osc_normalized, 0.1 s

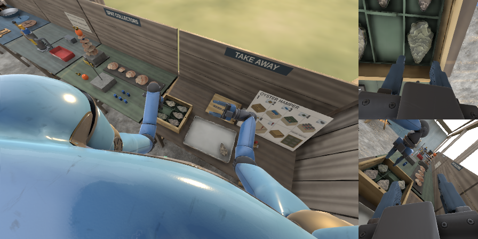R 548 -15 253, -6 100 3, 58 2 82, 66. L 471 347 112, -5 1 -100, -98 22 5, 46. Base. Camera 89 24 878, 43 17 -89, 38 -93 0

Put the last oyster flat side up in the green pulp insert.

[0.042, -0.165, -0.002, 0.022, -0.030, -0.074, -0.41, 0.014, -0.085, 0.016, -0.005, 0.012, -0.028, 0.02, 0.000, 0.000, 0.000]
